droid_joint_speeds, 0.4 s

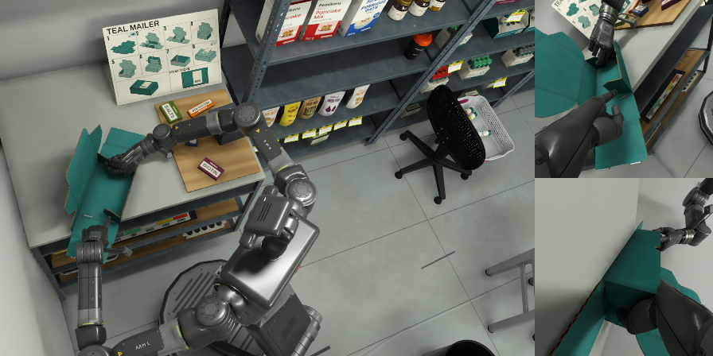R joints 83 32 -111 73 9 20 0, 626 -55 895, 82 34 -46, -39 92 -1, 0, tips 14 39 123, 24 53 125, 8 50 125, -10 43 56, -22 42 51. L joints 64 55 -71 107 77 -59 -6, 451 189 889, -6 8 -100, -59 80 10, 0, tips 26 -83 87, 31 -140 101, 5 -40 64, -10 -37 59, -19 -32 62. Torso joints 304. Base. Camera 29 537 2620, 6 -46 -88, -82 -53 22

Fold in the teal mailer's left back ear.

[0.00, 0.00, 0.00, 0.00, 0.00, 0.00, 0.00, 1.00, 0.000, 0.000, 0.000, 0.000, 0.000, 0.000, 0.000, 0.000, 0.000, 0.000, 0.000, 0.000, 0.000, 0.000, 0.000, -0.13, 0.41, 0.11, -0.03, 0.08, 0.16, 0.03, 1.00, 0.000, 0.000, 0.000, 0.000, -0.006, -0.006, 0.000, 0.000, 0.000, 0.000, 0.000, 0.000, -0.003, -0.006, -0.009, 0.000, 0.000, 0.000, 0.000]
